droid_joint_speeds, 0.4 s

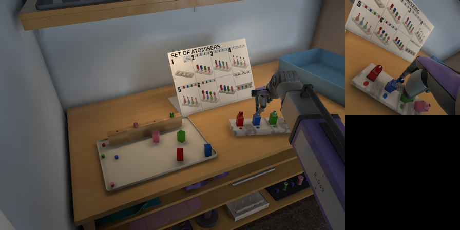R joints 43 97 90 2 -56 -3, 570 -456 904, 5 -5 -100, 76 -65 7, 0, tips 15 36 121, 15 64 122, 7 33 70, -8 29 64, -17 31 57. Torso joints 522. Base. Camera 170 331 1466, 63 -52 -57, -66 -75 -5

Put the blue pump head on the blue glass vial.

[0.01, -0.01, -0.004, 0.02, 0.02, -0.01, 1.00, 0.000, 0.000, 0.000, 0.000, 0.000, 0.000, 0.000, 0.000, 0.000, 0.000, 0.000, 0.000, 0.000, 0.000, 0.000, 0.000, 0.000, 0.000, 0.000]
